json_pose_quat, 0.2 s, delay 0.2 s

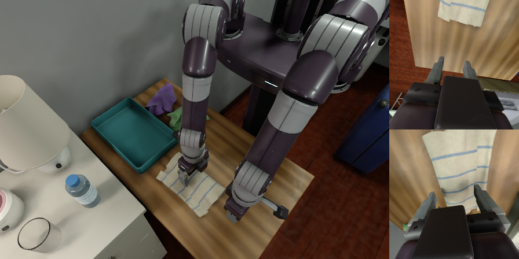R 444 12 44, -1 0 -100, 100 1 -1, 92. L 474 211 122, 0 -1 -100, -100 0 0, 49. Base. Camera 706 275 790, -43 -42 -80, -68 73 -2
{"right": {"position": [0.444, 0.012, 0.044], "rotation": [0.002, -0.705, -0.709, 0.004], "gripper": 0.092}, "left": {"position": [0.474, 0.211, 0.122], "rotation": [0.005, 0.707, -0.708, 0.004], "gripper": 0.049}, "base": [0.000, 0.000, 0.000]}

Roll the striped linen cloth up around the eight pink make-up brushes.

{"right": {"position": [0.445, 0.012, 0.041], "rotation": [0.002, -0.705, -0.709, 0.003]}, "left": {"position": [0.473, 0.212, 0.122], "rotation": [0.005, 0.706, -0.708, 0.002]}}
